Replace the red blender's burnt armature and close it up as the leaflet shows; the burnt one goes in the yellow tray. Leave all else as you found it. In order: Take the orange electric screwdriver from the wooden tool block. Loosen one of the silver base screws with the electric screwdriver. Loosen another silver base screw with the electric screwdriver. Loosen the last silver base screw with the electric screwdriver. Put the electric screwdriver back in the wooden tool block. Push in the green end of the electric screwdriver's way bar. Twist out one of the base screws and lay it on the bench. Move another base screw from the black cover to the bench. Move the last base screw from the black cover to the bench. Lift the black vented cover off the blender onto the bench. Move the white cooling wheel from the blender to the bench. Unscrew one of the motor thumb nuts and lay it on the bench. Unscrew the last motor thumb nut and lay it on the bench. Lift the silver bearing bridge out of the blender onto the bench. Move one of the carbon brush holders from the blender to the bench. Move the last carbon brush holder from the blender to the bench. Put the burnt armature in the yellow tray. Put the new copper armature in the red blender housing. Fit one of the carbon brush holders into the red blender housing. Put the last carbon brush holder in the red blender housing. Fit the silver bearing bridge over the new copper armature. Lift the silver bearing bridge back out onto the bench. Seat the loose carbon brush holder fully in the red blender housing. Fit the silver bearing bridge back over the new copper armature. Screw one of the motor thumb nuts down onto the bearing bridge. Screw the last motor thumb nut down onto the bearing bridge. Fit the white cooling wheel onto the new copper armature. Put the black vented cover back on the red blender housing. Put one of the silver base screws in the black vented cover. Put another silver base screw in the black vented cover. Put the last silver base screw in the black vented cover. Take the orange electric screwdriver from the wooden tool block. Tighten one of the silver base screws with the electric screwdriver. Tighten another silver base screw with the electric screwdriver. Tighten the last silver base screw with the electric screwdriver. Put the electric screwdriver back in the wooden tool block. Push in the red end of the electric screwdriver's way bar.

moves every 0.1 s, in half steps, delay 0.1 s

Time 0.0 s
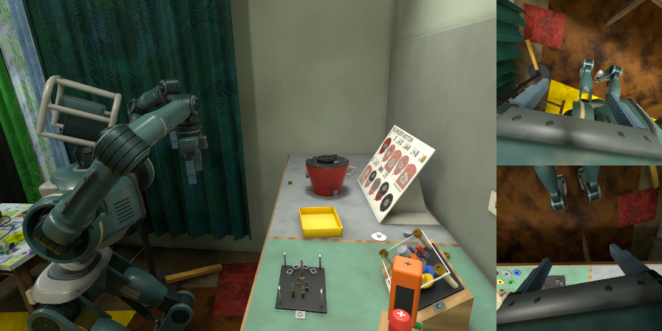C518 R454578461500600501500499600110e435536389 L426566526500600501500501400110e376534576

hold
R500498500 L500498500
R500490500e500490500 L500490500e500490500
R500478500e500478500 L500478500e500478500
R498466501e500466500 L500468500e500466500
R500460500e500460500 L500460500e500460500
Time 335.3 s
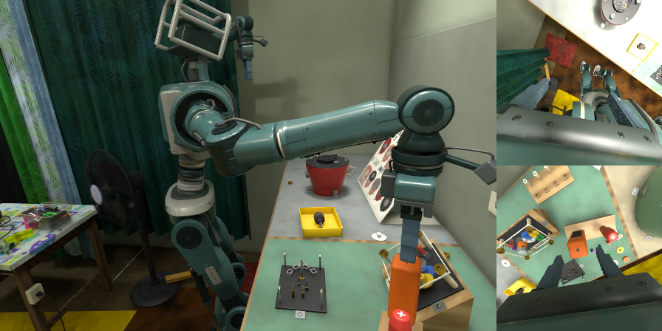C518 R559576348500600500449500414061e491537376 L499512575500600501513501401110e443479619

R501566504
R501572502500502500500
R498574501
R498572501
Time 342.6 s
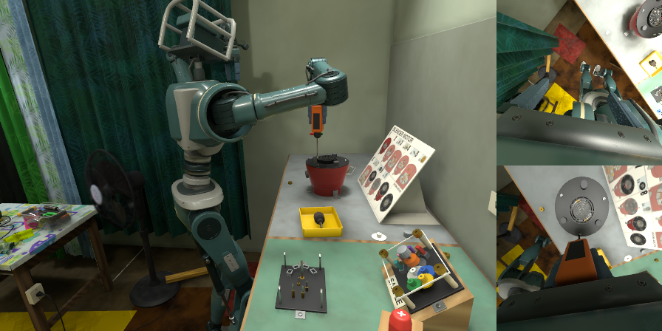C518 R566559539499600500591501458042e560520465 L482512599500600500538501408110e416479626

hold
R498512494499502498500
R498526489
R499522491
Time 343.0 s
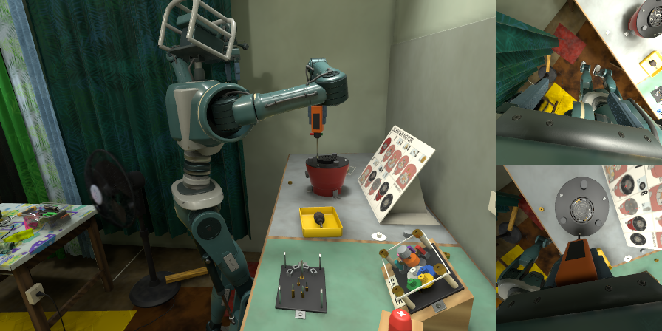C518 R566560538499600500590501457042e560521465 L482512599500600500539501408110e416479626

hold
hold
hold
hold
hold
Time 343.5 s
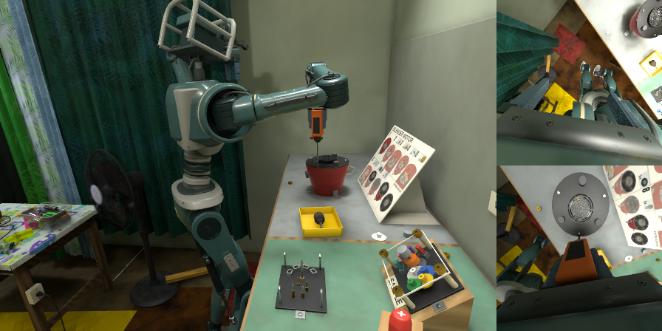C518 R566563537500600500590500457042e560522464 L482512599500600500539501408110e416479626

R499496498
hold
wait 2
R500506500
R501518502
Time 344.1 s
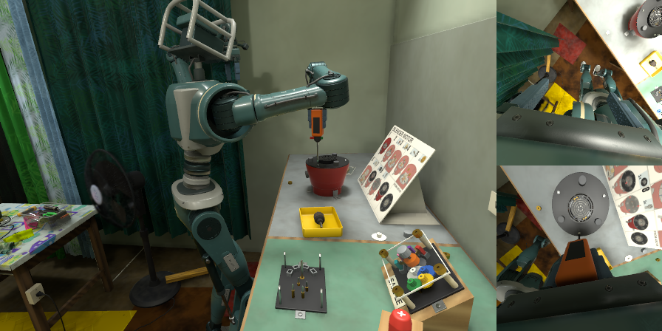C518 R566563537500600500590500457042e560522464 L482512599500600500539501408110e416479626

R501524502
R500520500
R499516498
R499516498
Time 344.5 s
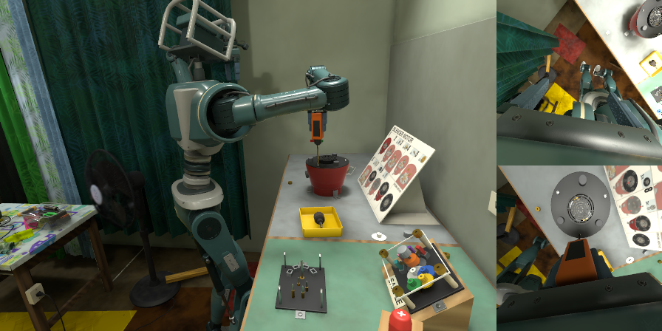C518 R566566537500600500590500457042e560524463 L481512599500600500539501408110e416479626

hold
R500516500498500501500
R500514500
hold
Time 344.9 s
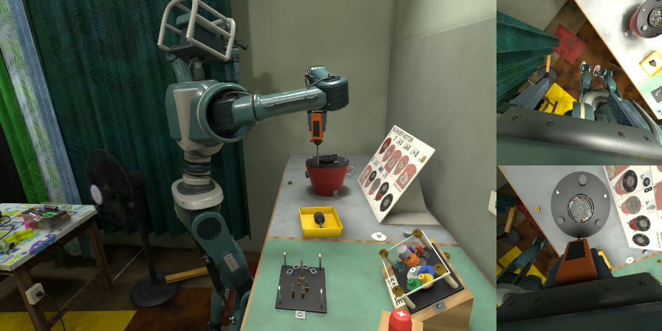C518 R566566537500600500590500457042e560524463 L481512599500600500539501408110e416479626

hold
hold
hold
hold
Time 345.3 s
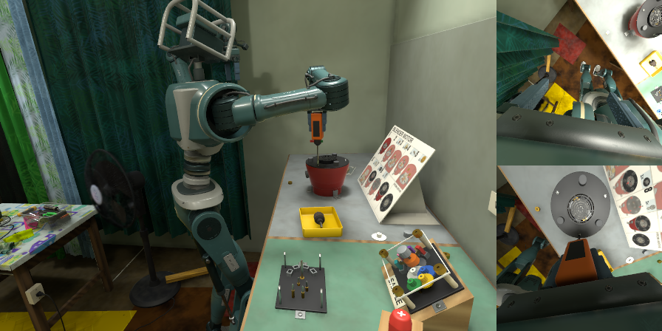C518 R566566537500600500590500457042e560524463 L481512599500600500539501408110e416479626

hold
R502514499
hold
hold
